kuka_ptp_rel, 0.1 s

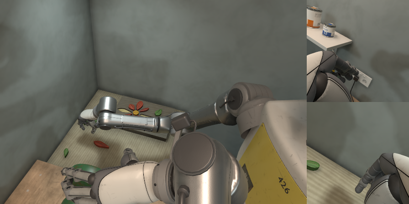R joints 13 29 4 82 11 -63 28, 624 -559 87, 2 -1 -100, 88 -47 2, 21, tips 14 25 134, 16 77 136, 7 47 80, -11 44 71. L joints 96 52 -49 129 -120 89 -40, 512 -24 629, 34 -72 -60, -91 -42 0, 104, tips 9 10 133, 25 -112 135, 6 -113 135, -11 -113 131. Torso joints 886. Camera 475 233 1039, -15 -71 -69, -99 13 9

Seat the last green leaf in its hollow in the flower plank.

R: PTP_REL {A1 2.82, A2 0.09, A3 -2.94, A4 -3.85, A5 1.51, A6 2.50, A7 -3.84}
R: GRIP(21.2)
L: PTP_REL {A1 0.05, A2 -0.03, A3 0.00, A4 0.03, A5 0.01, A6 0.06, A7 0.05}
